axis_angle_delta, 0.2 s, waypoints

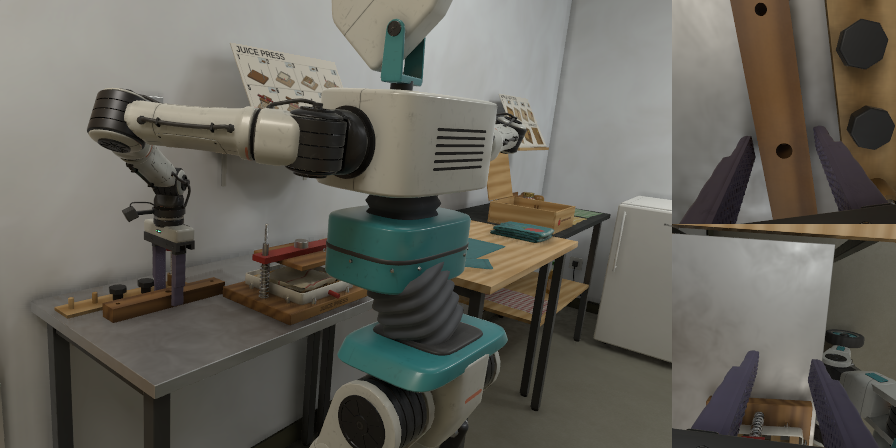R 322 -355 237, 0 0 -100, -100 4 0, 50. L 495 222 21, 0 0 -100, 100 3 0, 60. Base. Camera -505 806 450, 65 -73 -21, -74 -67 7

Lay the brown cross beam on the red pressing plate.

right position: 0.0 0.0 0.0
left rotation: 0.00 0.00 1.00 0.5; gripper: 2.0
